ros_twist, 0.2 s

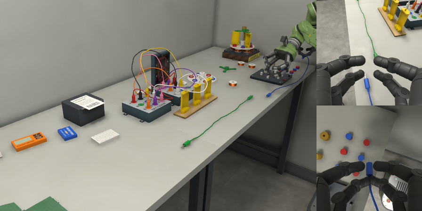R 484 -225 115, 12 -32 -94, -94 -35 0, 12, tips 18 -14 131, 18 14 130, -18 6 144, -18 -5 142. L 499 201 121, 19 77 -61, 97 -24 0, 12, tips 18 14 131, 18 -14 130, -18 -16 146, -18 16 147. Base. Camera 64 1481 560, 58 -69 -43, -76 -65 0

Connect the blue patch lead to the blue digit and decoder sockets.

right_twist: {linear: {x: 0.006, y: 0.045, z: 0.042}, angular: {x: 0.51, y: 0.18, z: 0.01}}
right_gripper: {position: 0.012}
right_thumb: {thumb_x: 0.000, thumb_y: 0.000, thumb_z: 0.000}
right_index: {index_x: 0.000, index_y: 0.000, index_z: 0.000}
right_middle: {middle_x: 0.000, middle_y: 0.000, middle_z: 0.000}
right_ring: {ring_x: 0.000, ring_y: 0.000, ring_z: 0.000}
left_twist: {linear: {x: 0.002, y: 0.001, z: -0.074}, angular: {x: 0.58, y: -0.14, z: -0.03}}
left_gripper: {position: 0.012}
left_thumb: {thumb_x: 0.000, thumb_y: 0.000, thumb_z: 0.000}
left_index: {index_x: 0.000, index_y: 0.000, index_z: 0.000}
left_middle: {middle_x: 0.000, middle_y: 0.000, middle_z: 0.000}
left_ring: {ring_x: 0.000, ring_y: 0.000, ring_z: 0.000}
cmd_vel: {linear: {x: 0.000, y: 0.000}, angular: {z: 0.00}}
